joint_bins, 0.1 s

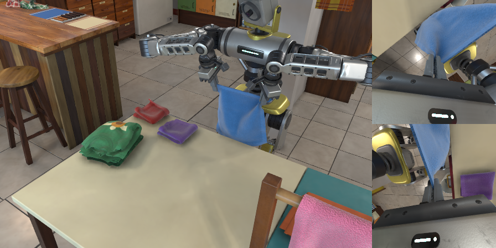R joints 88 34 -72 125 -64 97 3, 255 -71 1044, -31 12 -94, 95 5 -31, 3. L joints 116 55 -101 134 -53 79 32, 243 135 1044, -30 -22 -93, -62 -70 36, 4. Torso joints 415. Base. Camera 1286 509 1659, -68 -48 -56, -58 81 1

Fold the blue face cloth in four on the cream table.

128 128 128 122 124 129 122 0 126 128 128 122 124 128 123 0 128 128 128 128
